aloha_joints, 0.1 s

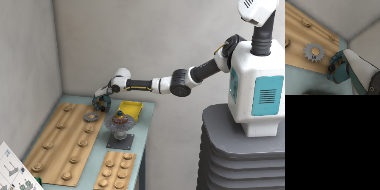R joints 35 29 46 19 -47 9, 558 -549 14, 0 0 -100, 90 -44 0, 34, tips 15 22 124, 23 71 125, 6 71 125, -10 40 66, -21 39 59. Torso joints 366. Base. Camera 495 1291 1208, -6 -85 -52, -100 7 0
[0.605, 0.508, 0.810, 0.324, -0.818, 0.158, 0.35, 0.015, 0.022, 0.124, 0.023, 0.071, 0.125, 0.006, 0.071, 0.125, -0.010, 0.040, 0.066, -0.021, 0.039, 0.059, 0.366, 0.000, 0.000, 0.000]

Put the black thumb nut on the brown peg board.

[0.589, 0.517, 0.862, 0.325, -0.859, 0.174, 0.35, 0.015, 0.022, 0.124, 0.024, 0.072, 0.125, 0.006, 0.071, 0.125, -0.010, 0.040, 0.066, -0.022, 0.040, 0.059, 0.366, 0.000, 0.000, 0.000]
